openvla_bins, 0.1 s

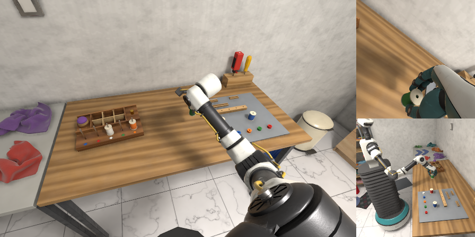R 69 -46 809, -2 71 70, -19 -69 70, 25, tips 15 25 124, 24 65 125, 6 65 125, -10 43 56, -22 42 51. Base. Head -37 43. Camera 1452, 2 -71 -70

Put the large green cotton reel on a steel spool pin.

109 128 125 128 119 118 24 128 128 128 128 128 128 128 128 128 128 128 128 128 128 128 128 128 128 128 128
